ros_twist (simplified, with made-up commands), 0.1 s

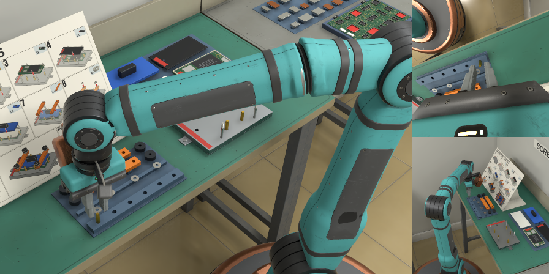R 269 417 61, 0 0 -100, 0 100 0, 20. Camera -451 742 984, 57 -46 -68, -58 -81 6

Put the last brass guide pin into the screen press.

twist: {linear: {x: 0.008, y: -0.003, z: -0.091}, angular: {x: 0.00, y: 0.00, z: 0.00}}
gripper: {position: 0.020}
